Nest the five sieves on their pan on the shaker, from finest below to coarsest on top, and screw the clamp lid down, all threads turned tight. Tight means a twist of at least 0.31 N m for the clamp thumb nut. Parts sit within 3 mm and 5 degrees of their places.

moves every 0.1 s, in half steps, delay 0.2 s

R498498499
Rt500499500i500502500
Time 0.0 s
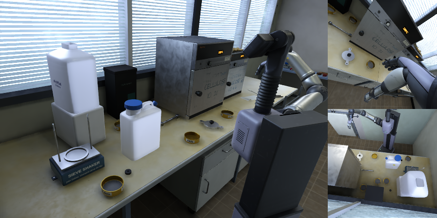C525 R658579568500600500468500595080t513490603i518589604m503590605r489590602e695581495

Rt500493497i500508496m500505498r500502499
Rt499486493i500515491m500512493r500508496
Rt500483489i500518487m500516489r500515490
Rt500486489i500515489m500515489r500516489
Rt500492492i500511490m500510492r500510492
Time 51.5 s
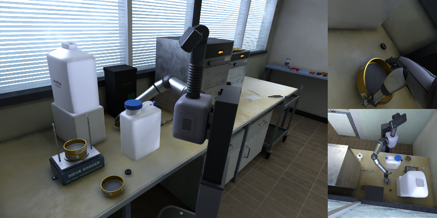C525 R433686582497600501417497556080t513483600i518595601m503595602r490593600e514598576

R500438498
R502418494e528464509
R504398490500502500500t498513504m501493502r500496501
R506382484500504500500
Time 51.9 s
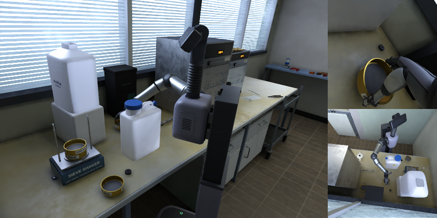C525 R433681582498600501417497556080t513482600i518595601m503595602r490593600e516595576

R507370480500506500500
R509364478500506500500
R509362476500506500500
R511364476500506500500e532452495
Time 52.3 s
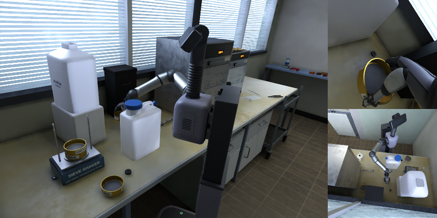C525 R433662580497600501419497558080t513482599i518595601m503595602r489593600e522587577

R513364474500508500500t497512503r501497501e530456493
R515364472500508500500e526458491
R517364470500508500500e522456487
R519366465502508500500e520454483
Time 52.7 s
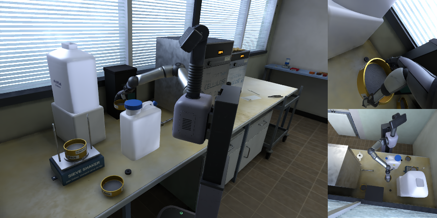C525 R435639576497600501421497561080t513482600i518595601m503595603r489593600e528578576

R519370463502508500500e515454480
R519376463500506498500m501492501r500495502e511456478
R517392468500506498500e507462480
R513416474
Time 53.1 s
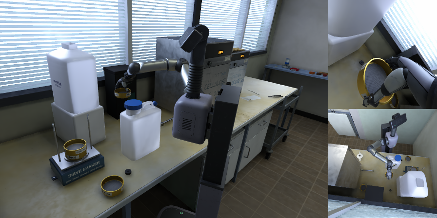C525 R438616571497600502424497565080t512483600i518595601m503595603r490593600e531570574

R507446482
R504474490t498510503i499489504r501494502
hold
hold
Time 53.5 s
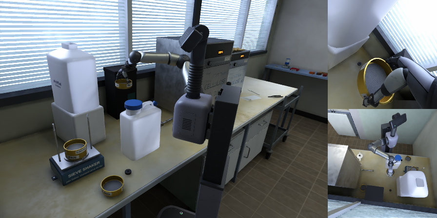C525 R441600567498600502426497567080t512483600i518595601m503595602r489593601e532564571

hold
B499503501
B496510504
B491521509
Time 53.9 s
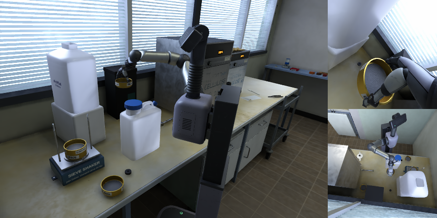C525 R441599566498600502426497567080t512483600i518595601m503595602r490593601e532564570

B487531513
B483541517
B479549521
B476555523
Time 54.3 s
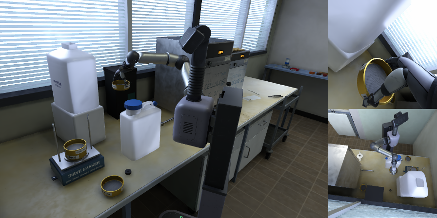C525 R438599552498600501424497565080t512483600i518595601m503595602r490593601e530564561

B475558525
B475560526
Rt499510503m501492502r500493502 B474560526
B475558524
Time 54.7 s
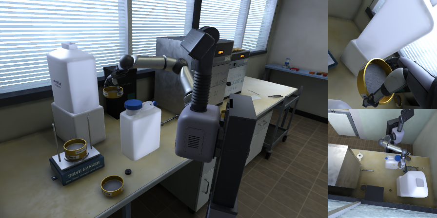C525 R433599518498600501419497559080t512483600i518595601m503595602r490593601e525564535

B477554522
B480548520
B483539517
B487530513
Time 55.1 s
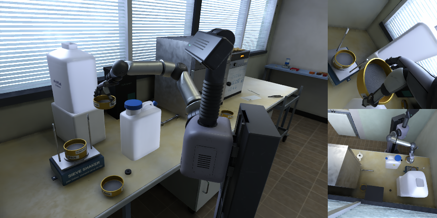C525 R431599483497600501415497553080t514482600i518595601m503595603r489592601e521564506

B492520509
B497509504
hold
hold
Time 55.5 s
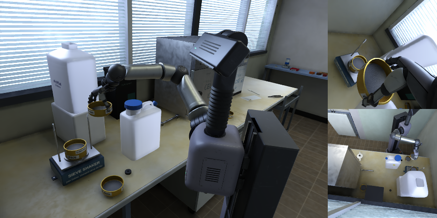C525 R431599465497600501414497550080t514482600i518595601m503595603r489592601e520564490

hold
hold
Rt496510503i499488504r501494502
hold
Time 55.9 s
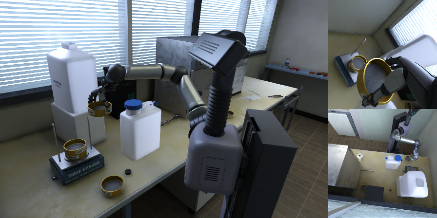C525 R431599467497600501414497550080t514482600i518595601m503595603r489592601e520564489

hold
R490512498
R478526498500498500500
R460550499502496500500
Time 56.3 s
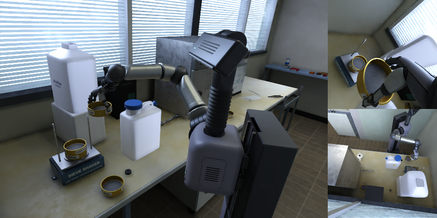C525 R431599467497600501414497550080t513482599i518595601m503594603r489592601e520564489

R443568500502494500500
R433584500r501493502
R429590499500496500500e440534481
R429592501500496500500e438540481
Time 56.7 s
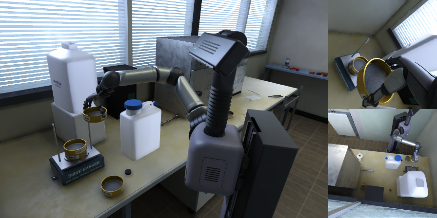C525 R423609467498600502412497548080t513482599i518595601m503594603r489592601e515565488

R428592503500496502500
R428592507500496502500
R427592509500496502500
R430586514
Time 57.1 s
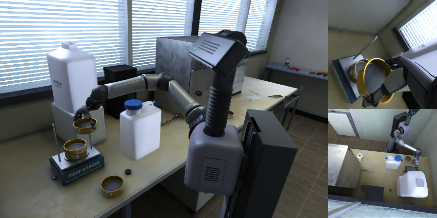C525 R411625468498600501411497546080t513482599i518594601m503594603r490592602e504571484

R436576517500496502500
R450558515
R465540512
R483518505502498500500
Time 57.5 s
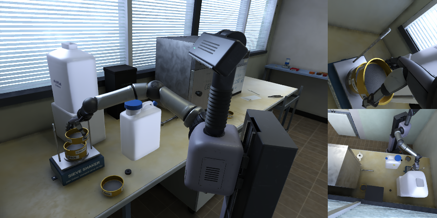C525 R398640470498600501410498544080t513482599i518594601m503594603r490592602e494580478

hold
R500498498
hold
hold
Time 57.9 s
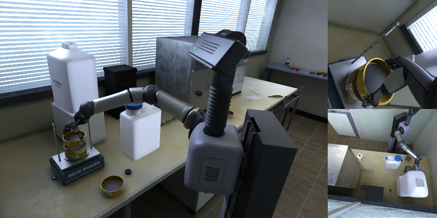C525 R395644472498600501410497543080t513482599i518594601m503594603r490592602e490585476

R498508498500500502500
R498518498499500504500e495516503
R498522498
R498520498
R500518498
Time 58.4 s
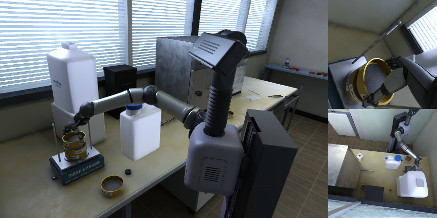C525 R395646472497600501410497543080t513482599i518594601m503594603r490592602e490586476

R501514496
R503508496
hold
R502500498
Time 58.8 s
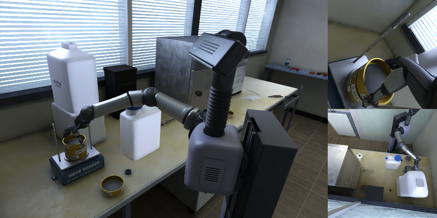C525 R394650472496600501410496543080t513482599i518594601m503594603r490592602e489588476

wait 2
Rt497508503i499491503m501494501r501494502
R500496498t499503501i500497501m500498500r500498501
R500482498t500499500i500501500m500501500r500501500
R503464496t499499499i500502499m500502499r500502499
R509440496500502500500t501497498i500503498m500503498r500503498
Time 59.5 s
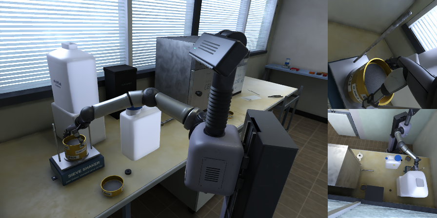C525 R394650472496600501410496543080t513481599i518595601m503594603r490592602e489588476

R520426491502504500500t500496497i500504497m500504497r500504497
R543418485502506500500t498492494i500511492m500512491r500513491e535450523
R565416479500508498500t499493494r500511492e547444531
R584416476500510498500e562444540
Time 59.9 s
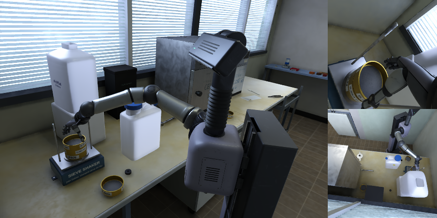C525 R395642471496600501410496544080t513478597i518598599m503598601r489595600e491584476

R592418476500512500500r500505496
R597420479500512500500t501500499
R599422481500512500500r500502498
R602424484500512498500
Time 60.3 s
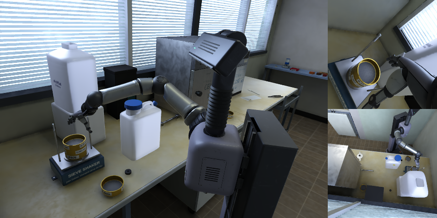C525 R408628468496600502413496549080t512471591i518607592m503608593r489607591e501574482

R604426486500512498500
R606428489500514498500e574478530
R605432493500512498500
R600436496498512498500
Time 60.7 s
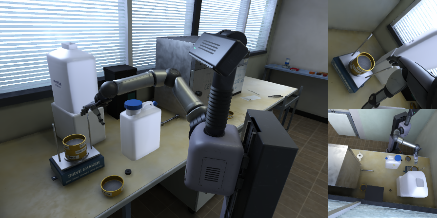C525 R425615466496600502417495555080t513471591i518608592m503608593r489609590e514566488

R592442498498510498500
R574454497500508498500
R553466497500506498500
R529482497
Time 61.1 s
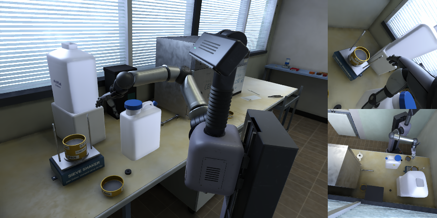C525 R442604465496600502421496561080t513471591i518608592m503608593r489609590e526564492

hold
hold
hold
B500499500
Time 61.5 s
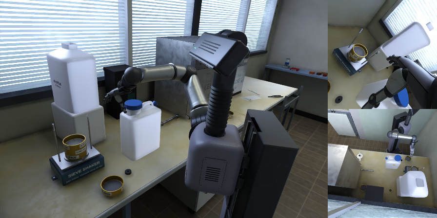C525 R449600465497600502423496563080t513471591i518608592m503608593r489609590e531564494

R500498498 B502494500
B506486499
B511475498
B516465497
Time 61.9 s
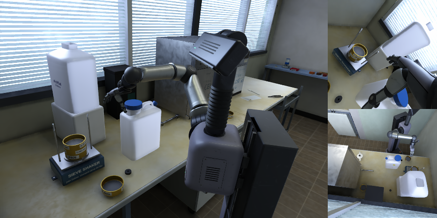C525 R449599466497600502423496563080t513471591i518608592m503608593r489609590e531564494

B519456497
B522449496
B524444496
B525441496
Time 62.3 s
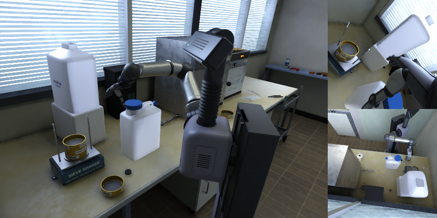C525 R446599484497600502423496564080t513471591i518608592m503608593r489609590e528564509

B526439496
B526439495
B525441495
B523445496
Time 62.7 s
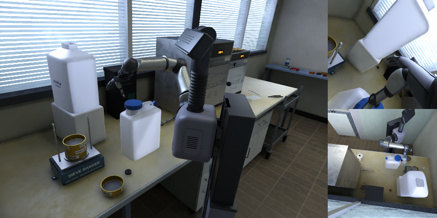C525 R441599513497600502424496565080t513471591i518608592m503608593r489609590e523564536

B521451497
B518458497
B515466497
B511476498
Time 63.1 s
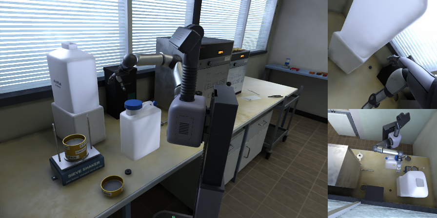C525 R436600540497600502425497566080t513471591i518608592m503608593r489609590e519564562

B506486499
B502495498
B502498490
B504496477
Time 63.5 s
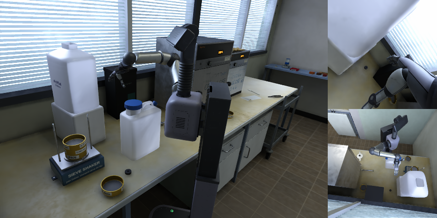C525 R434600550497600502425497566080t513471591i518608592m503608593r489609590e517563574

B507492463
B510489451
B512487441
B513485433
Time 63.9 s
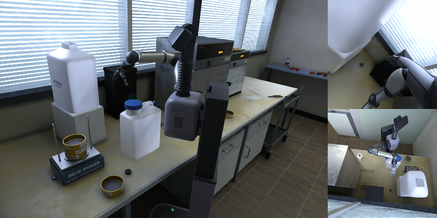C525 R440599560497600503431496572080t513471591i518608592m503608593r489609590e522564578

B514484428
B515484425
B514484425
B513484428
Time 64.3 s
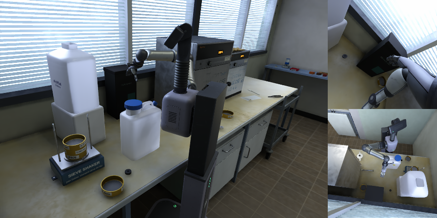C525 R455599586498600503447496585080t513471591i518608592m503608593r489609590e539564586

B512485434
B511487442
B510490452
B507493464
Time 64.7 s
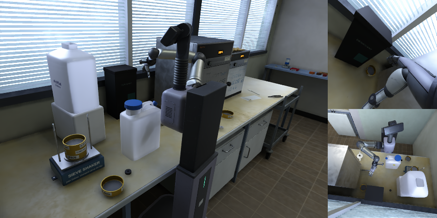C525 R477600610498600503466497594080t513471591i518608592m503608593r489609590e559564592

B505496477
B502498490
hold
hold
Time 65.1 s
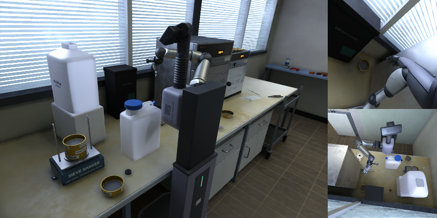C525 R488599618499600503475497597080t513471591i518608592m503608593r489609590e570564593

hold
hold
R495514509500498500500
R490532520500496500500
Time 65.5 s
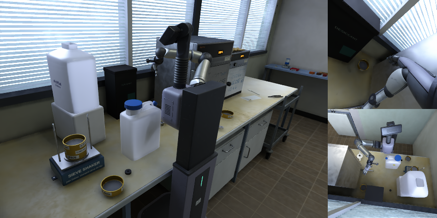C525 R488599618499600503475496597080t513471591i518608592m503608593r489609590e570564593

R483558539500492500500
R480576554500490500500
R478590564500488500500
R477598567500488500500
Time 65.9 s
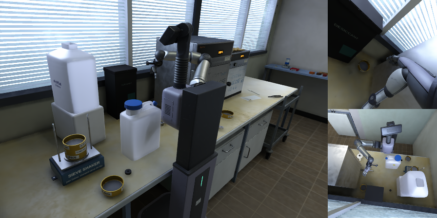C525 R486606622499600503472497596080t513471591i518608592m503608593r489609590e569565594

R475600568502488499500e476538527
R475600568502488499500e471540527
R476602569500486500500
R476602569500486500500
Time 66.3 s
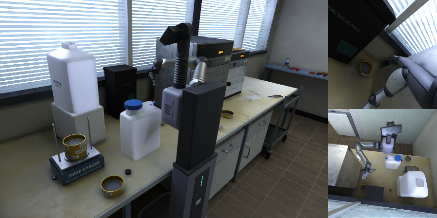C525 R482623635499600503465497594080t513471591i518608592m503608593r489609590e566571599

R478600569501488502500
R478600569501488502500
R479600570501490502500
R479600570503490501500
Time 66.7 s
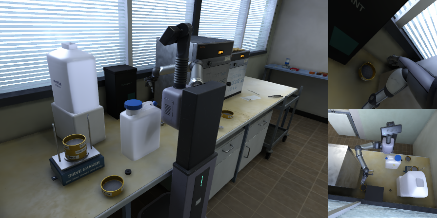C525 R478641647499600502458498591080t513471591i518608592m503608593r489609590e560577603

R480600570502490499500e442556517
R480598570502490499500e441568515
R481594567501490502500e439572512
R481586562501490502500e440572505
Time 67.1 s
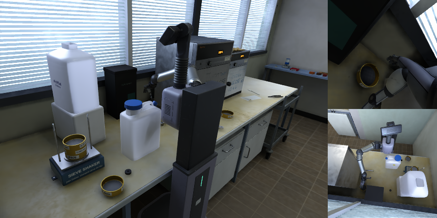C525 R474659660499600502452498588080t513471591i518608592m503608593r489609590e550585606

R485568547
R487546533501496502500
R493524517
hold
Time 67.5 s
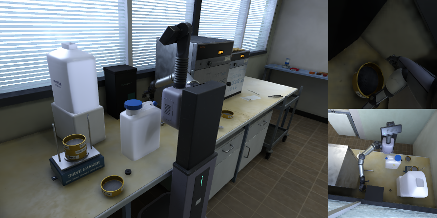C525 R472674670499600502447498585080t513471591i518608592m503608593r489609590e540597608

hold
hold
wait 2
R501512497502498499500
R501526497
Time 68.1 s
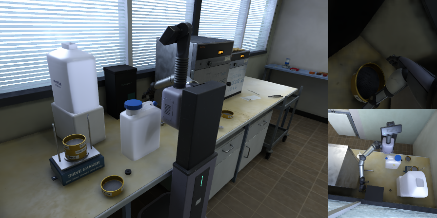C525 R471676672498600502447497585080t513471591i518608592m503608593r489609590e537601607

R501538497
R501542497
R501538497
R501532497
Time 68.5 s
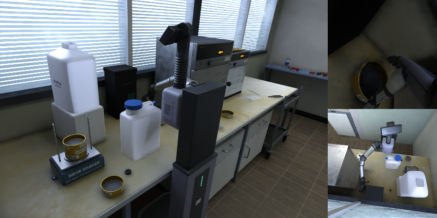C525 R471681672499600503446497584080t513471591i518608592m503608593r489609590e536603607

R499520498
hold
hold
hold
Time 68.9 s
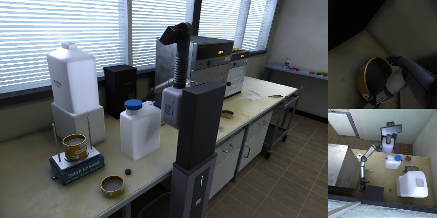C525 R471686672499600503446497584080t513471591i518608592m503608593r489609590e534607607

R501496497
hold
Rt500504504i500493505m500495504r500495504
hold
Ri500494504m500495504r500495504
Rt500502502i500494504m500494504r500495504
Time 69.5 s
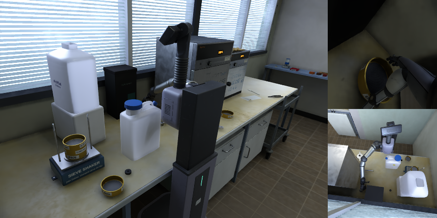C525 R471686672499600503446497584080t513472592i518606593m503607594r489608590e533607607

Ri500495503m500494503r500495504
Rt500502501i500495503m500495503r500495504
Rt500503502i500501500m500495503r500494504
Rt500505503m500496503r500493504
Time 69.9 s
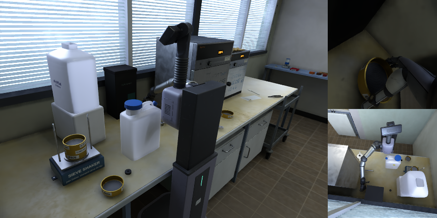C525 R471686672499600503446497584080t513476596i518598599m503600599r489601596e533607607

Rt500501501i500501499m500495503r500493503
Rt500503501i500495502m500499500r500496502
Rt500509504i499491504m500497500
Rt499516505i499489504m500496500r500497501
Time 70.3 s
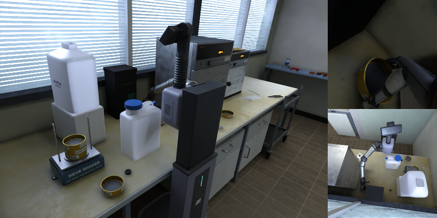C525 R471686672499600503446497584080t513478598i518599599m503596602r489593601e533607607

Rt499515505m500495500r500496501
Rt499516505i500489504m500493502r500495501
Ri500488504m501492502
Rr501496501
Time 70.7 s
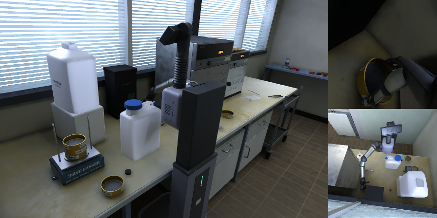C525 R471686672499600503446497584080t514482599i518595600m503596601r489592601e534607607

Rt498514504
hold
R499498498
R499494498
R499482498
R499464498
R501442493
R502424486t498513504e536450505
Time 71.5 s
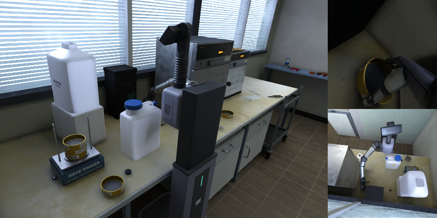C525 R471685672499600503446497584080t514483599i518595601m503595602r490592601e534606607

R504410471500502500500e548438503
R506398453
R507390437498504501500
R508388425500504500500
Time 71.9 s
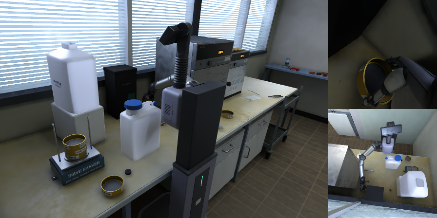C525 R471674670499600503447497584080t513482599i518595601m503595602r490592601e539599608

R506386421500504500500
R506388421500504500500t498512504r500495502e557442484
R506388421500504500500e551450482
R505388420500506500500e546454480
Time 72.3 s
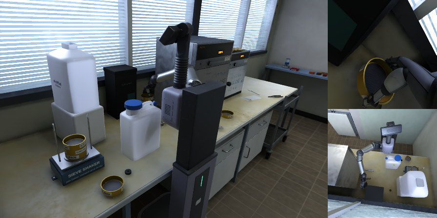C525 R473656659498600503448496586080t513482599i518595601m503595602r490592601e549585606

R505388418e539454479
R505388418497504499500i499489504r501494502e532456478
R505390420497504499500e526456476
R505390420499504498500e522458476
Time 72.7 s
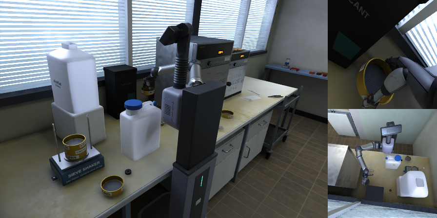C525 R474637645498600503451496587080t513481599i518595601m503595602r489592601e557576603

R505390420499504498500
R505388420500504500500
R506390421500504500500
R506394426500504500500
